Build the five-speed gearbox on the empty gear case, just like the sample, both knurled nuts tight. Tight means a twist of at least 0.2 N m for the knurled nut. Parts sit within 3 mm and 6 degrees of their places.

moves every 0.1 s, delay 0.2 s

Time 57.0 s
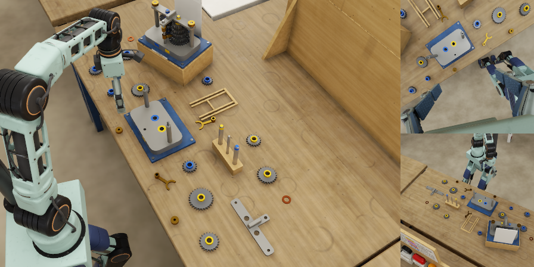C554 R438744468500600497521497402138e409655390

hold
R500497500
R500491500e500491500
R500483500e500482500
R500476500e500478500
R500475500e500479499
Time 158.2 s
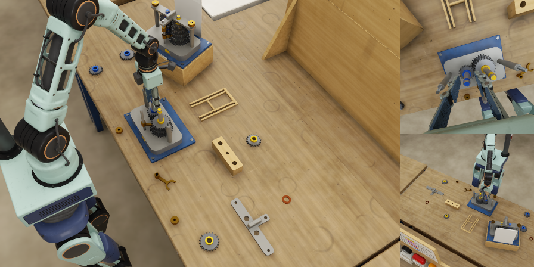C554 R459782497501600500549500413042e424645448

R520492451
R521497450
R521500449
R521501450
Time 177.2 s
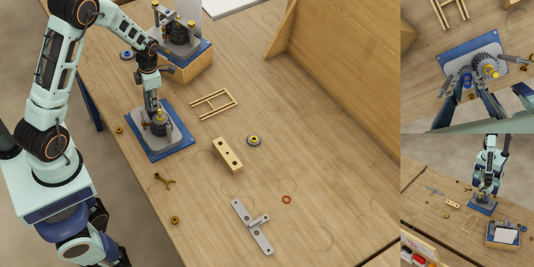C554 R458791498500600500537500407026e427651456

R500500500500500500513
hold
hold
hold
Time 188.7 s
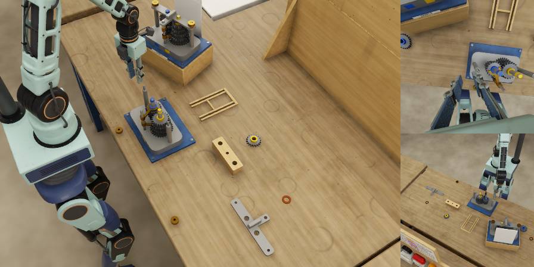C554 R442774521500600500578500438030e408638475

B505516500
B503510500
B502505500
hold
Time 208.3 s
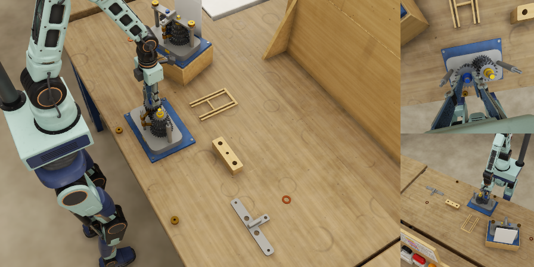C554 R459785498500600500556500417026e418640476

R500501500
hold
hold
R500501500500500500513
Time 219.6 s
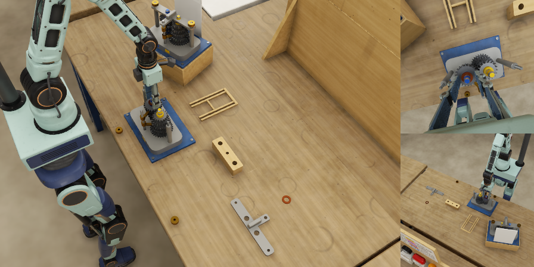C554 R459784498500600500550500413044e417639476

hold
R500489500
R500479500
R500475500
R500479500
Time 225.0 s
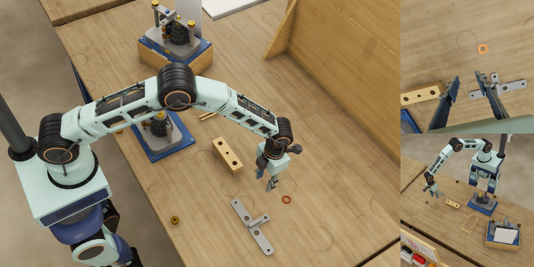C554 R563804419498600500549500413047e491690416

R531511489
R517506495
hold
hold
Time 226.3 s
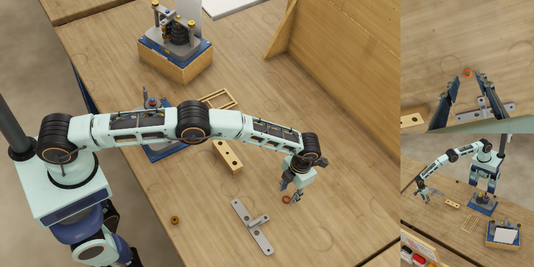C554 R579810414500600500549500413047e497710413

R500515500
R500512500
R501507500
R500504500
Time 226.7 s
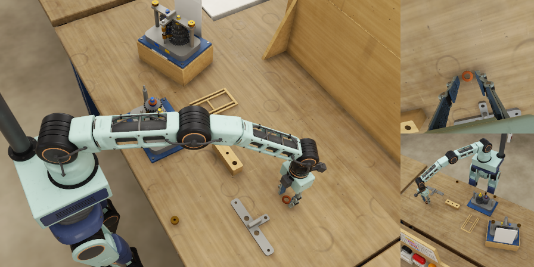C554 R579817413500600500549500413047e497715412

R500502500
hold
R500502500500500500460
R500502500500500500460
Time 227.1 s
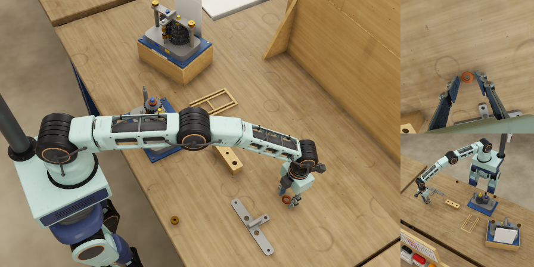C554 R579818413500600500549500413046e497716412

R499502501500500500460
R499502501500500501466
R499502501
hold
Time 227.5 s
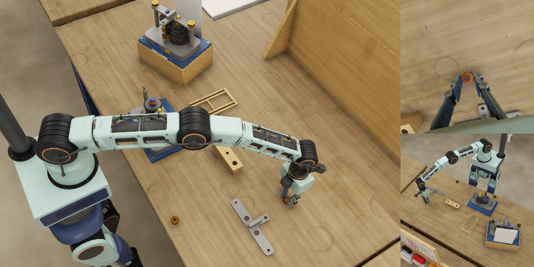C554 R579818413500600500549500413030e497715413

hold
hold
R495490503
R489480508
R477474516
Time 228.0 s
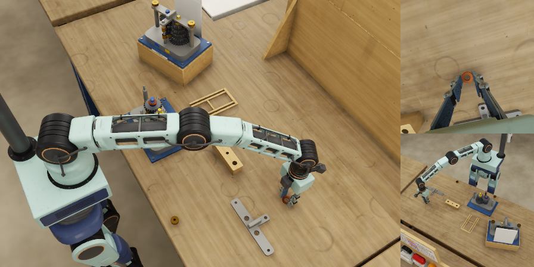C554 R579817413500600500549500413030e497713413

R464478522500500500500
R458481526
R457482527
R457483528
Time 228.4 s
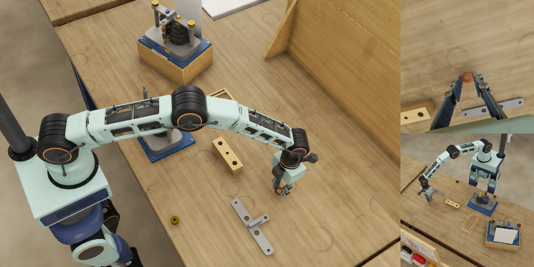C554 R567808421501600500549499413030e491689418

R458484527
R458484527
R458483526
R458483526
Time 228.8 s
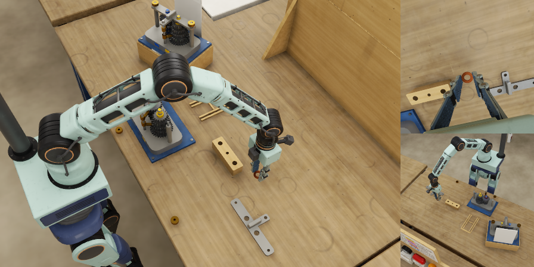C554 R549800433501600500549499413030e480672425

R458483527
R458483527
R458483527
R459484527
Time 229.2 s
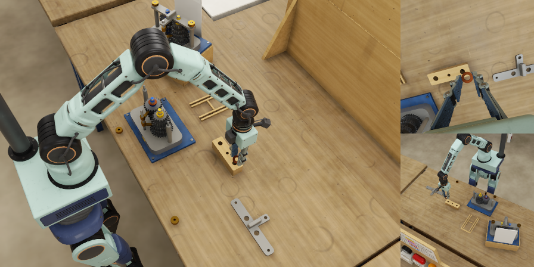C554 R528792446501600500549500413030e468659431

R458484527
R459484526
R459483527
R458483527
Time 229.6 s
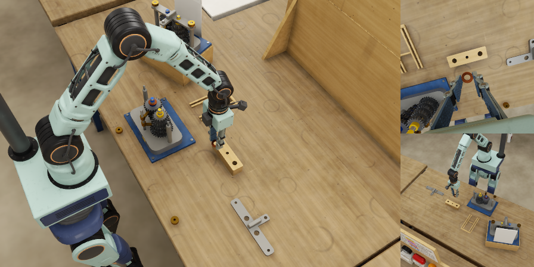C554 R512786456501600500549500413030e455650435

R458484527
R458484527
R458484527
R459487527
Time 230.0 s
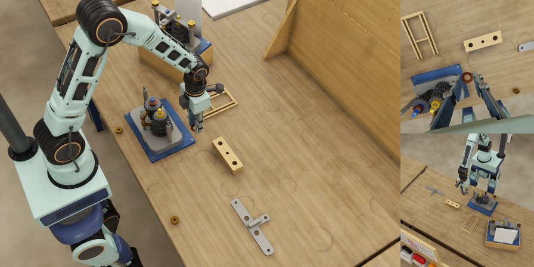C554 R494779468501600501549500413030e441643436

R459491527499500501500
R466496522
R476500516
R487501508
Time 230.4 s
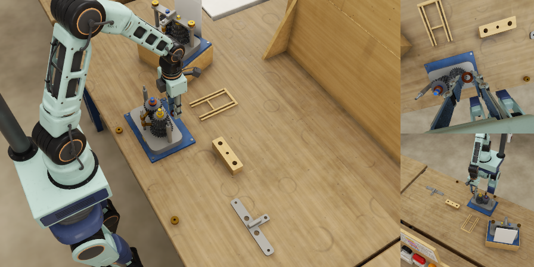C554 R476774480500600500549499413030e432640438

hold
hold
hold
R495502503
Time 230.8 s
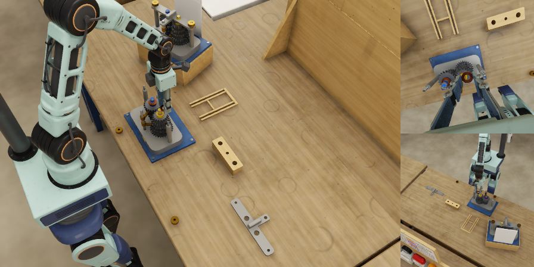C554 R471774482500600500549500413030e431640438

R489504505
R487504505
R489504503
R494505502
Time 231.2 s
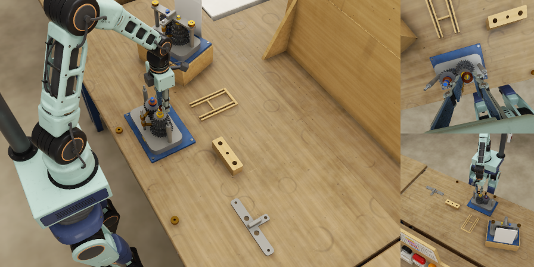C554 R468775484500600500549500413030e430640439

R498506501
R500507500
R500508499
R500510500
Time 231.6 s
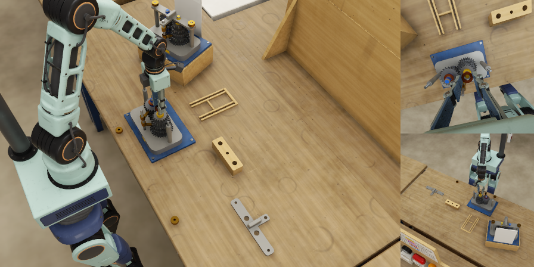C554 R466777485500600500549500413030e431641440

R500512501
R499512501
R499511500
R500506500
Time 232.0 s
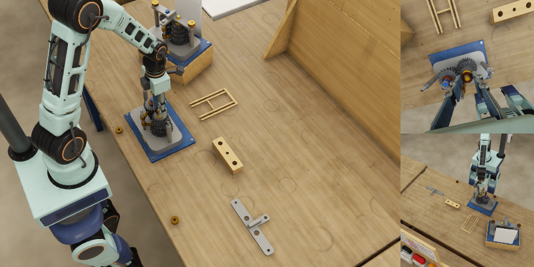C554 R466782485500600500549500413030e433643443

hold
hold
R500500500500500500513
hold
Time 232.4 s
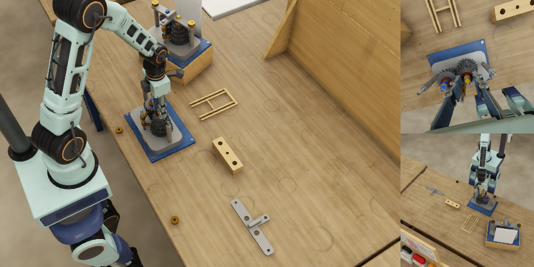C554 R466784485500600500549500413030e434643444

hold
hold
hold
hold
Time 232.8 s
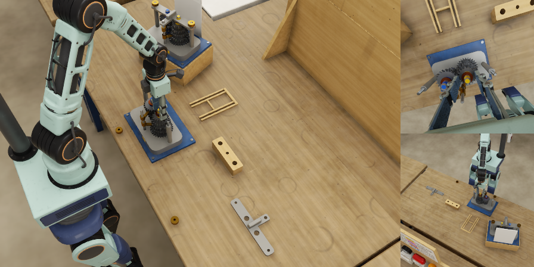C554 R466784485500600500549500413043e434643444

R500487500500500500485
R502475498
R512475486
R524483474
R532492466500500500500
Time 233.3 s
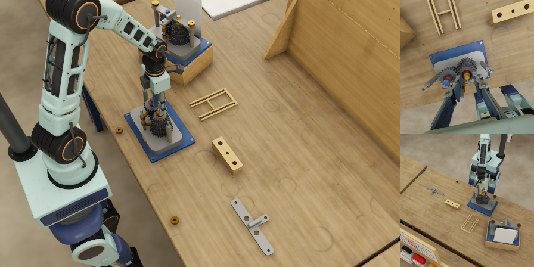C554 R468776482500600500549500413028e431640438

R535498462
R534502462500500500500
R534505462
R535509462
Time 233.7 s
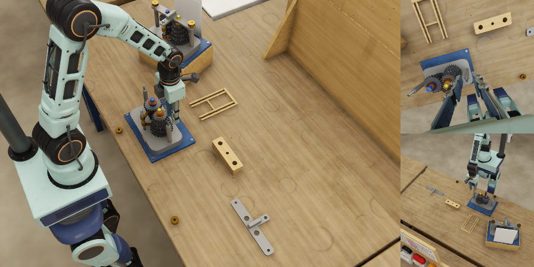C554 R482774467500600501549501413028e435639432

R535513462
R534515463
R534516463
R534516463
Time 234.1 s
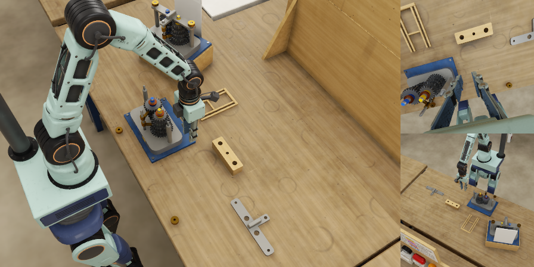C554 R497779450500600500549500413028e445642429

R534516463
R534516462
R534516463
R533515464e526518488
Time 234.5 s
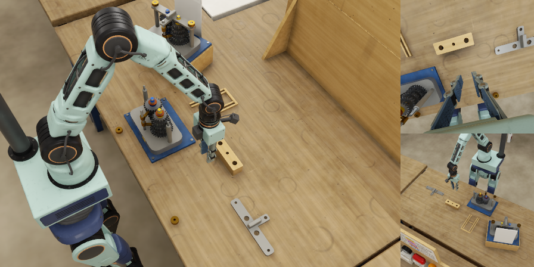C554 R512786434500600500549500413028e458649424

R533516463500500499500e526519487
R533516463
R534516462
R534516463
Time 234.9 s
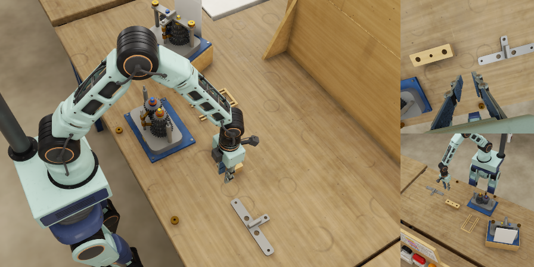C554 R527793418500600500549500413028e470657418

R534516463
R534516464
R533515465500500499500
R527512471
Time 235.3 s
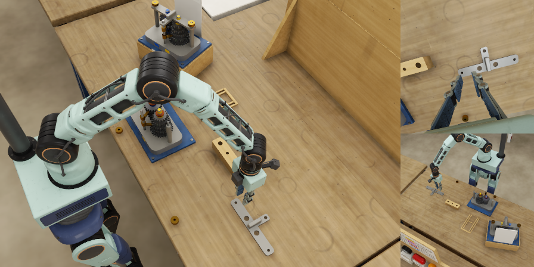C554 R542800402499600500549500413028e480669409

R519509479
R509504490
R503501497
R501500500
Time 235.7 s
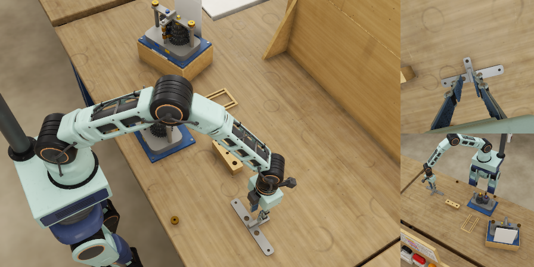C554 R550804392500600500549501413028e485677404

hold
R500502500
R500511499
R500520497
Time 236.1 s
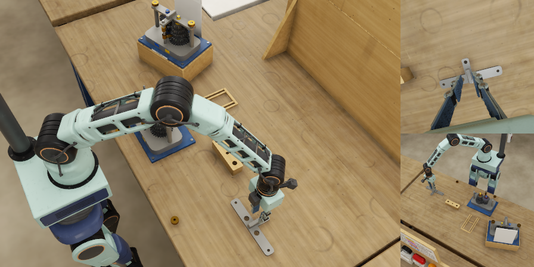C554 R550805392500600500549500413028e485677404

R501524498
R501521499
R500513500
R499506500
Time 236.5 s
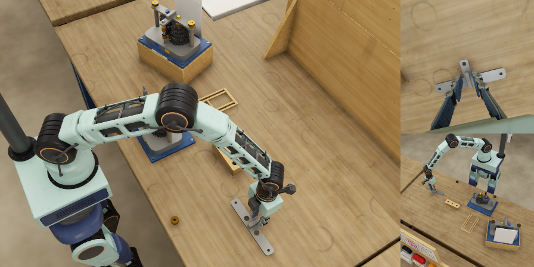C554 R551814391500600500549500413028e488683403

hold
R500501500
hold
R500500500500500500471
hold
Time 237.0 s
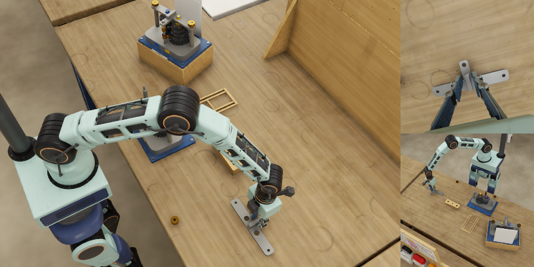C554 R551815391500600500549500413028e489684403

hold
hold
hold
hold
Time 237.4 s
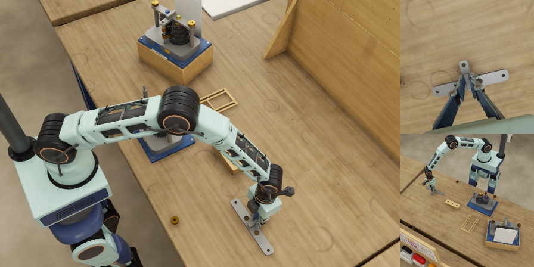C554 R551815391500600500549500413013e489684403

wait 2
R496488504500496500500
R491477509500491500500
R480473519500481500500
R469476528500471501500
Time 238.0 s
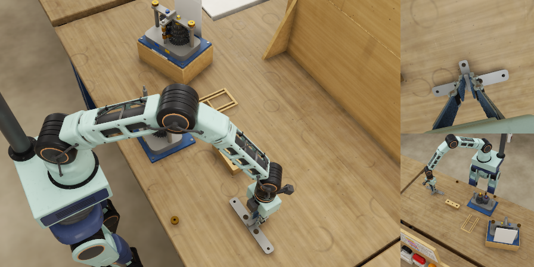C554 R549811393501600500555500416013e486679403

R463478533500466501500
R462479535500465501500
R463481534500466501500
R463481534501465501500
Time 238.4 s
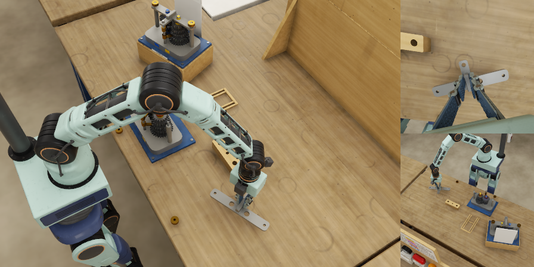C554 R534801406501600500587499451013e477664406

R463480533501465501500
R464480533500465501500
R464480534500466501500
R464481534500466501500
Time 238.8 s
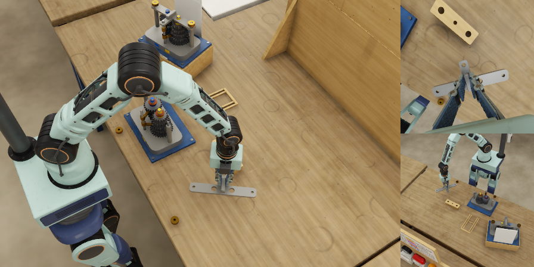C554 R518793421501600500600499502013e466653409

R463481534500465501500
R463481534500466501500
R464481533500466501500
R463480533500465501500
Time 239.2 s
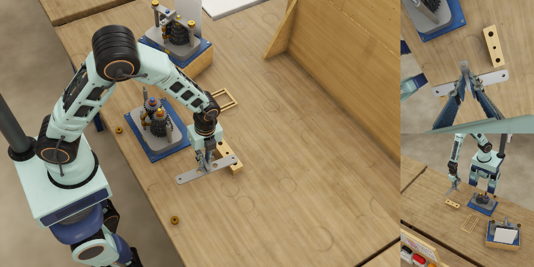C554 R502785436501600500586499552013e454645411

R464480534501466501500
R464481534501466501500
R463483534500465501500
R463485535500465501500
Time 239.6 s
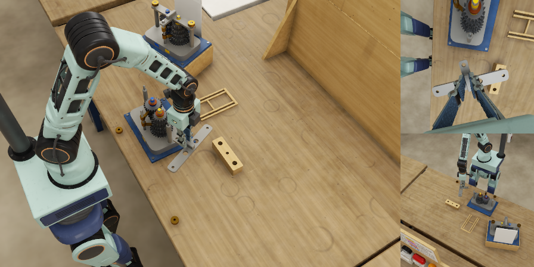C554 R486776451501600500548500588013e443639413

R462488537501464501500
R462492536501464501500
R462496536500464501500
R463498535500465501500
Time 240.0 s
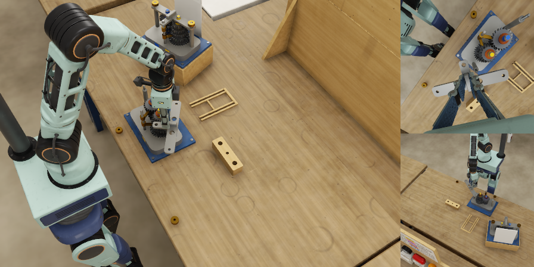C554 R469771466501600500495500600013e436637416

R470499529501471501500
R478499521501479501500
R488499511501489501500
hold
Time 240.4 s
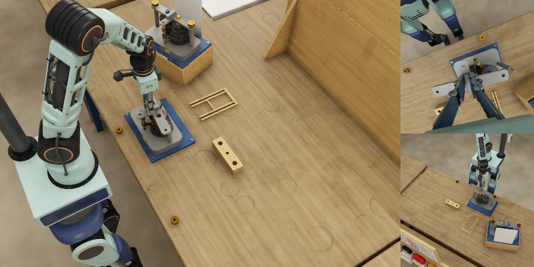C554 R456771479500600500453501588013e437637421

R500500500
R500500500
R500500502500500499500
R502501510
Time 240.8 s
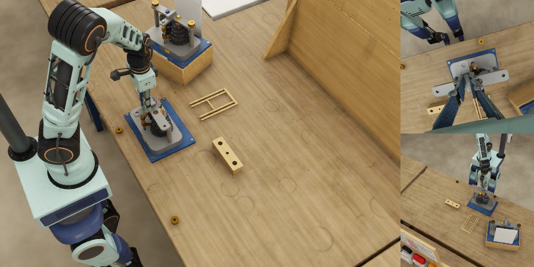C554 R455771479499600500451500587013e438638421

R505503518
R506504520
R505504518
R502504510
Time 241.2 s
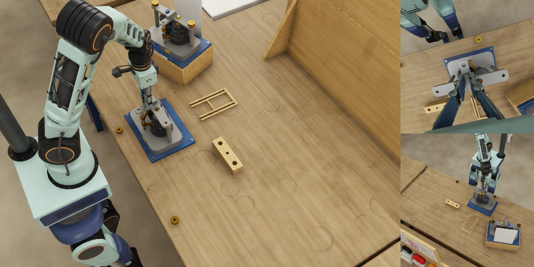C554 R457772487500600500450500587013e443640425

R501505504
R500505500
R500504500
R500503500
